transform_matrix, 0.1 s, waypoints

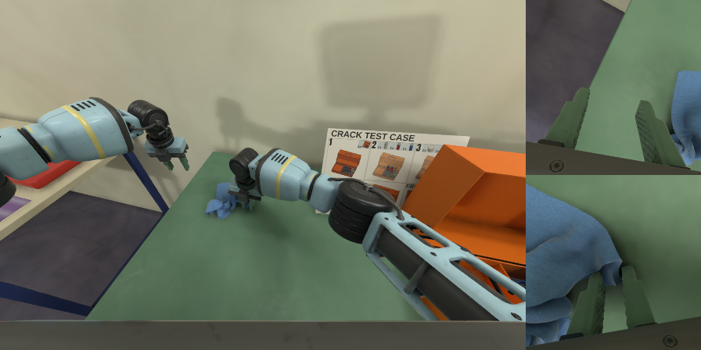R 540 56 13, 1 2 -100, -26 -97 -2, 18. L 620 303 135, 17 1 -99, -1 -100 -1, 47. Base. Head 0 44. Camera 147 0 550, 72 0 -69, 0 -100 0
right matrix: 0.966 -0.257 0.012 0.540 -0.257 -0.966 0.019 0.056 0.006 -0.021 -1.000 0.013; gripper: 0.018
left matrix: 0.985 -0.006 0.171 0.620 -0.007 -1.000 0.010 0.303 0.171 -0.011 -0.985 0.135; gripper: 0.047
base: 0.000 0.000 0.000
head: 0.001 0.769

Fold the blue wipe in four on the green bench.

right matrix: 0.966 -0.257 0.013 0.540 -0.257 -0.966 0.017 0.060 0.008 -0.020 -1.000 0.011; gripper: 0.010
left matrix: 0.986 -0.006 0.168 0.620 -0.008 -1.000 0.011 0.303 0.168 -0.012 -0.986 0.134
head: 0.001 0.770
